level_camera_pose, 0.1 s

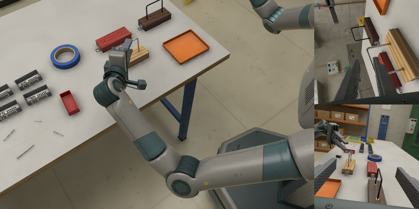R 106 672 986, -82 7 -57, -57 1 82, 128. L -108 713 692, 14 28 95, -4 96 -28, 28. Camera 838, -1 85 53, 100 1 0
R526668496418507443443501582128 L473678423514528595496596472028

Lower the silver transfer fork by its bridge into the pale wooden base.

R526668497418507443443501582128 L472670420512547587493588453028
